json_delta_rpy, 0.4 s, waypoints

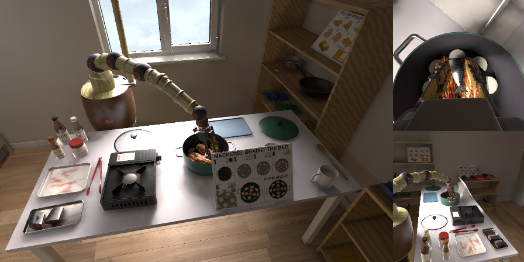R 701 667 79, 28 25 -93, 67 -74 0, 48. Base. Camera 1598 398 1022, -76 14 -63, 19 98 -1

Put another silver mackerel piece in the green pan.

{"arm": {"position": {"x": -0.4, "y": -2.2, "z": 50.2}}}
